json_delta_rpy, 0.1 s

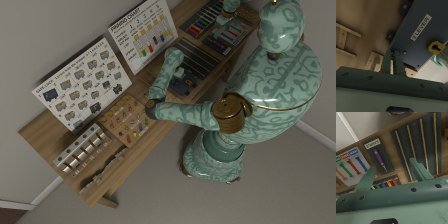R 370 -306 1048, 0 0 -100, 17 99 0, 83. L 427 64 918, 1 0 -100, -97 -24 0, 7. Base. Camera 28 653 1950, 25 -37 -89, -78 -63 4

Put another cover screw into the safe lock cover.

{"left": {"rotation": {"roll": 0.0, "pitch": 0.0, "yaw": -0.3}, "grip": 0.04}}
